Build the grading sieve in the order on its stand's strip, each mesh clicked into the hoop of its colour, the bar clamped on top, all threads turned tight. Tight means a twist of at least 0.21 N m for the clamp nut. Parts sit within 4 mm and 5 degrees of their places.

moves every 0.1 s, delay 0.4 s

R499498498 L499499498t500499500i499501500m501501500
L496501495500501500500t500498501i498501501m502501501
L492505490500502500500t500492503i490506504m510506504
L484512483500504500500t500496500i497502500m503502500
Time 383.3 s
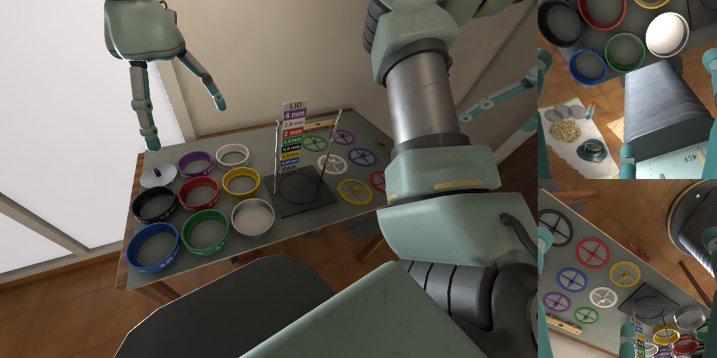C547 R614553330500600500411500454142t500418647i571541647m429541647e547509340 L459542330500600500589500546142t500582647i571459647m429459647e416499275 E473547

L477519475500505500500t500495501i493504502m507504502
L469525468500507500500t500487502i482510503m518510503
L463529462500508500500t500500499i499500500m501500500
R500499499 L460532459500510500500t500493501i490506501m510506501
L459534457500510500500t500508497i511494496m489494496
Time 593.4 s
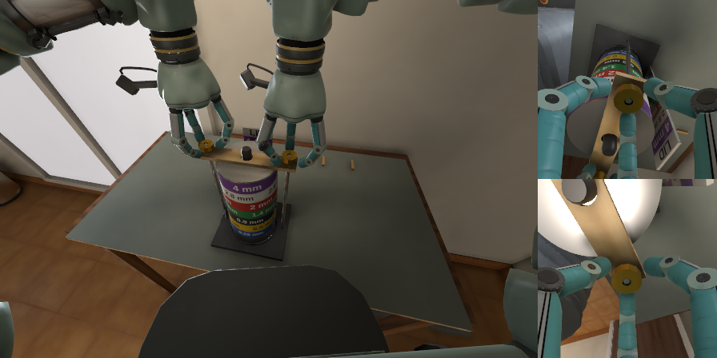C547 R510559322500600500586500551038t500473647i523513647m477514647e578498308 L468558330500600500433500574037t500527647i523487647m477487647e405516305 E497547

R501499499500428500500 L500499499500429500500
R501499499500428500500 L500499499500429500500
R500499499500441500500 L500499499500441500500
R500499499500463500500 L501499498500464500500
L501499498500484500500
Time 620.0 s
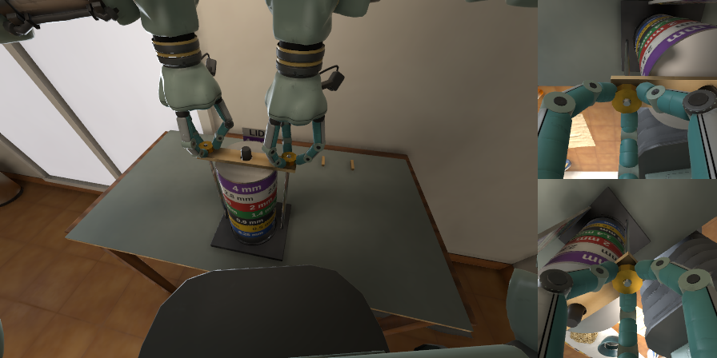C547 R510560322500600500515500401022t500482646i516508645m483511646e578496306 L468559330500600499594500533022t500518645i516490646m483492646e405509301 E497547

R499497499500534500500 L500497499500536500500
R499497499500534500500 L500497499500536500500
R499497499500534500500 L500497499500536500500
R499497499501534500500 L500497499500536500500i473523477m534510478
R499497499501534500500 L500497499500536500500
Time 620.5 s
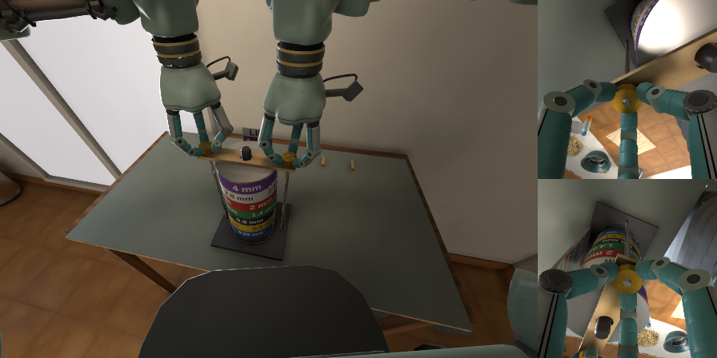C547 R510560322500600500462500407021t500482646i516508645m484511646e578495306 L468559330500600500597500476022t500518645i516490646m483492646e405508300 E497547

R499497500500534500500t500524486i467492479m528474475 L500497499500536500500
R499497500500534500500e496495498 L500497499500536500500
R499497500500534500500 L500497499500536500500
R499497500501534500500 L500497499500536500500
R499497500500532500500 L500497499500534500500
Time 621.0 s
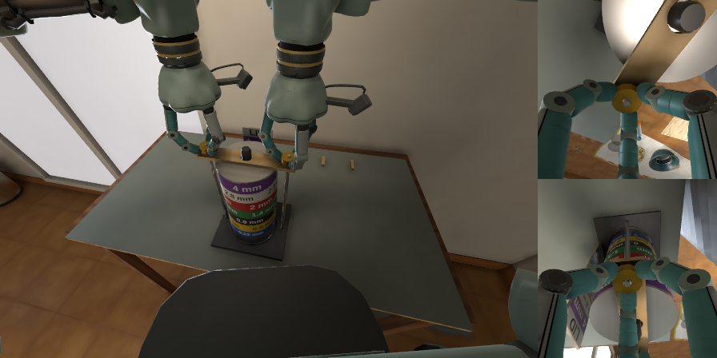C547 R510560322500600500423500436021t500482646i516507645m483511646e578494305 L468559330500600500573500431022t500518645i516490646m483492646e406507300 E497547

R499497500500523500500i466495479m527473474 L501497499500525500500i474525476m535507477
R499497500500513500500
Ri465499479m525470474 Li476529476m536504477
hold
Rm524469475 Lt499477487i477531476m537503478
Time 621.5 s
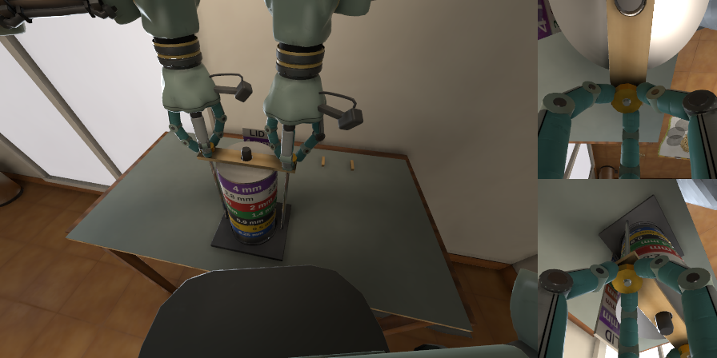C547 R510560322500600500402500479021t500482645i518505645m485512646e577493304 L468560330500600500530500405022t500518645i515487646m482495646e406506299 E497547

Ri464500480
R499497500501508500500 L500497499500508500500
R499497500501521500500i464501479m523468474 L500498498500521500500t499476486i479530476m529513479
R499497500501526500500 L500498498500526500500t499476486m526516480
Lm525517481
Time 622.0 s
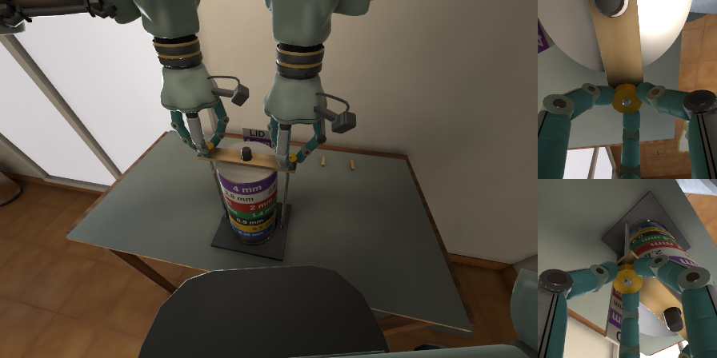C547 R510560322500600499401500490021t500482645i518505645m485513646e577493304 L468560330500600500519500402022t500518645i514486646m482494646e406506299 E497547

R500497500500510500500t501524487i464502479m523468474 L501497497500510500500
L501497497m523518482
hold
Rt501523487i464503479m524468474 Li477528477m522518483
R500497500501502501500
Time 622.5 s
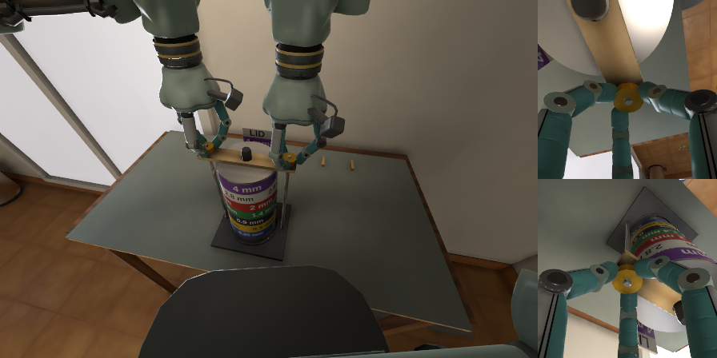C547 R510560322501600500401501511021t500482645i517506645m484511646e577492304 L468560331500600500497500400021t500520646i515490646m490485644e406505299 E497547

R500497500501508501500 L501497497500502500500
R500497501501513500500 L500498497500503500500i477527477m521519483
R500497501500512500500 L500498497500503500500
R500497501500508500500
Li478527478m520519484
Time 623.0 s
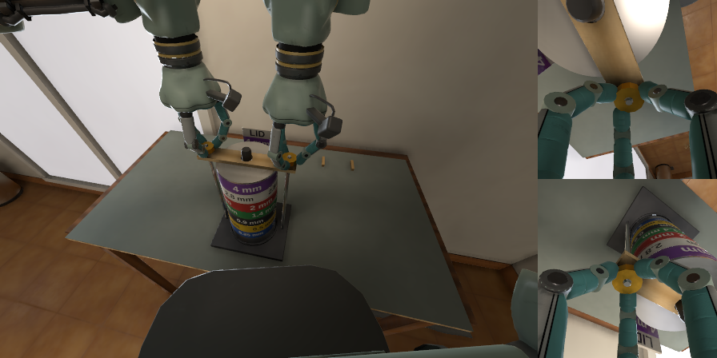C547 R510560321501600499401501514022t500482646i517506645m483510646e577492303 L468560331500600500494500400021t500520646i515490645m489487644e406505299 E497547

hold
hold
Rt501518491i471499485m524477480 Lt500480490i480519484m516513489
Rt500506498i491499497m508492496 Lt500493497i494507496m506505497
Rt500499500i500501500m499500500 Lt500501500i501500500m499500500
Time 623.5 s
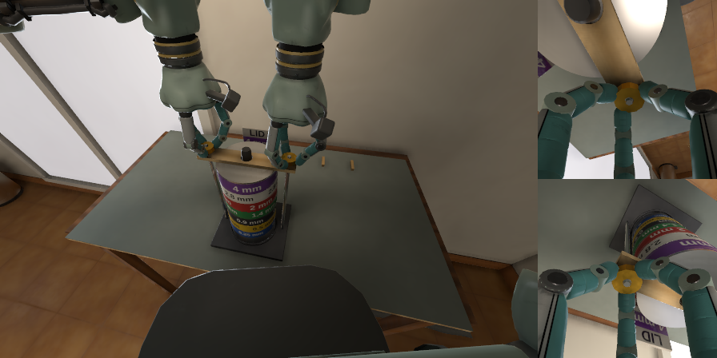C547 R510560321500600499403500525022t500482646i517507645m482509646e577492303 L468560331500600500492500400021t500521646i515490645m488488645e406505299 E497547

R500498500501498500500t500498500i501502500m498500500 L500498497500497500500t500502500i502500500m499500500
R500498500501479500500t500497499i501503499m497501499 L500498497500480500500t500503500i503500500m498499500
R500499499500458500500t500497499i502503499m496501499 L500499497500461500500t500503500i503500500m498499500
R500499499500442500500m497501500 L500499498500447500500t500501500m498500499
R500499499500436500500 L500499499500441500500
R500499499500434500500t500499500i501501500 L501499499500440500500
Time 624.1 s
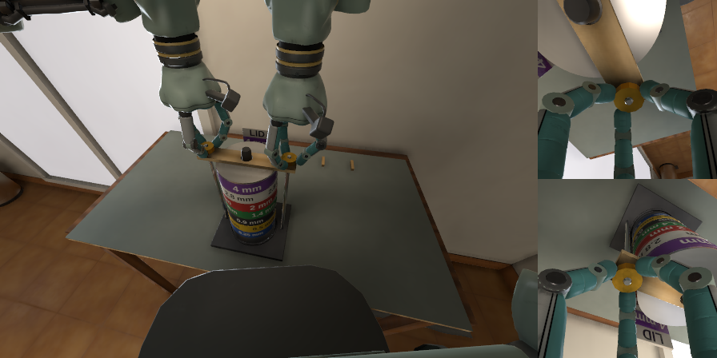C547 R510560322500600499403500526026t500480646i519507646m481511646e577492303 L468560331500600500491500400025t500522646i515488646m487486645e406505299 E497547

R501499498500438500500t500498501i501502501m500501501 L501499498500442500500
R501499498500455500500i501503501 L500499498500459500500
Rt500498501m500501500 L500499498500478500500i502499500m498499501
Rm500501500
Lm498500501
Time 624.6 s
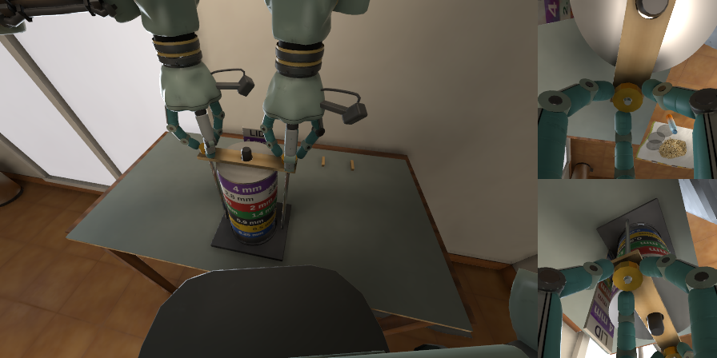C547 R510559322500600500412500452033t500476645i522510645m478511646e577494305 L468559330500600500558500418030t500525646i519488646m484485645e406506299 E497547

R500499499 Lt500501500i502500500m497501500
Lm496501501
Rt500508500i493497500m507496500 Lt500493501i494505501m504506501
Rt500512500i490495500m510494500 L500499499500499500500t500490501i491506501m507507501
Rt500512500i490494500m511494500 Lt500489500i490506500m509507500
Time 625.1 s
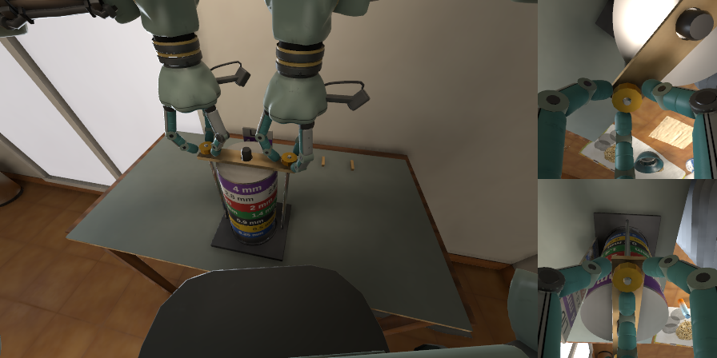C547 R510559322500600500437500422036t500474647i522512646m478513646e578495306 L468559330500600500583500444032t500525646i520487646m482485645e406507300 E497547

Rt500505497i494496497m506497497 Lt500495497i493504496m507505496
R500500498500509500500t500517490i480488486m520488486 L500500499500510500500t500484490i478513485m522513485
R500500498500526500500t500527482i468481474m532481473 L500500499500527500500t500473482i467520472m533520472
R500499498500532500500t500524486i472484479m528484479e498497497 L501498499500533500500t500471481i465520470m535520470
R500498498500524500500t500522487i472486481m525484481 L501498498501524500500i467521472m535519472
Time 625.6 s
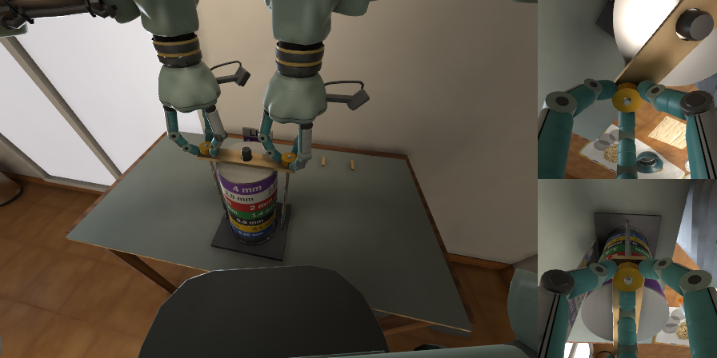C547 R510559322500600500437500422025t500480648i518511648m483510648e578495306 L468559330500600500583500445025t500520648i518490648m482489648e406507300 E497547

Rt500522487i470489481m525481481 Li470523473
Ri469490480m524479480 Li473525474m536518472
Rt500525485i465489476m527476476 L500497498500501500500i473526474m536517471
Rt500527483i462488473m530475473
Rm530474472
